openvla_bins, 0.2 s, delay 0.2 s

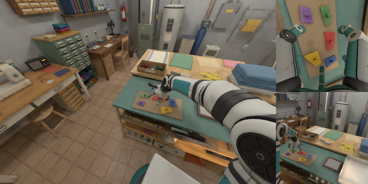R 158 29 738, -9 34 93, 98 -15 15, 134, tips 0 -75 147, 71 -23 147, 44 60 147, -44 60 147, -71 -23 147. Base. Camera 702, 0 -70 -71

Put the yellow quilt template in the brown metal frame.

137 135 130 128 130 130 170 128 132 128 123 130 128 124 124 128 132 124 128 133 130 128 128 128 128
